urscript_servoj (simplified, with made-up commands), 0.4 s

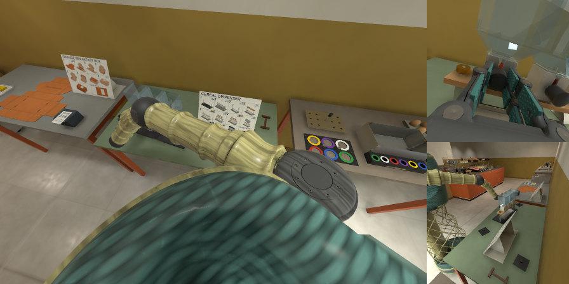R joints 83 -17 23 46 -122 -96 -43, 954 -17 922, 58 -82 1, -82 -58 0, 28. Torso joints 803. Base. Head -34 57. Camera 108 -39 1637, 45 -30 -84, -56 -83 0
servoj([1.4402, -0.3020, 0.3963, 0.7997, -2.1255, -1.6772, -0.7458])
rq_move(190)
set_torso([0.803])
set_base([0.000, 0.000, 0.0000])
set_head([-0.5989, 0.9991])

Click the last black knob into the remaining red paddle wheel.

servoj([1.4389, -0.2990, 0.3922, 0.7954, -2.1256, -1.6702, -0.7472])
rq_move(219)
set_base([0.000, 0.000, 0.0001])
set_head([-0.5971, 0.9989])
